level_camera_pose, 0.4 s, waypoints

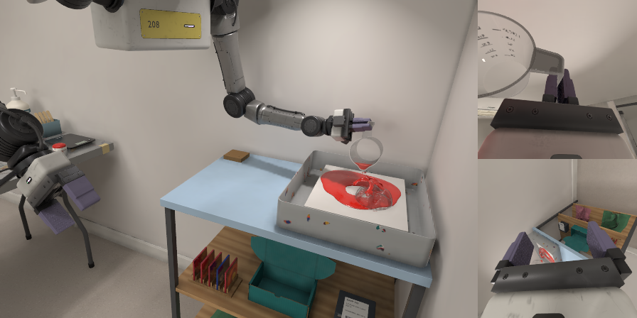R -286 309 478, 63 73 -26, -68 68 28, 94. L 410 254 937, 80 -23 -56, 14 -83 54, 6. Base. Camera 518, 1 38 93, 100 -3 0
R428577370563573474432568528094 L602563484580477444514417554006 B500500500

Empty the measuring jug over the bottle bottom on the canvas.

L602563484580477444514417554000
